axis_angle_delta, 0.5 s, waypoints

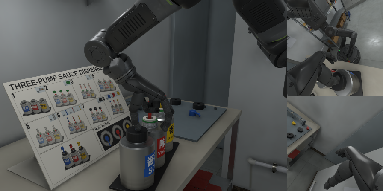R 629 -318 369, 0 0 -100, 83 56 0, 96, tips 15 -12 123, 21 106 124, 4 106 125, -13 107 122, -28 104 102. L 84 555 167, 1 0 -100, 17 98 0, 49, tips 8 -21 123, 23 -85 125, 6 -85 125, -10 -40 66, -21 -39 60. Base. Camera -483 796 421, 89 -36 -27, -37 -93 0

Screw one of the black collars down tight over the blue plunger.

right position: -0.1 0.3 0.1; thumb: 0.0 0.0 0.0
left position: 2.8 1.2 0.1; rotation: -0.83 -0.35 0.44 0.9; gripper: 6.8; thumb: 1.3 1.9 0.1; middle: 0.0 0.0 0.0; ring: 0.0 0.0 0.0; little: 0.0 0.0 0.0
base: 0.0 0.0 0.0
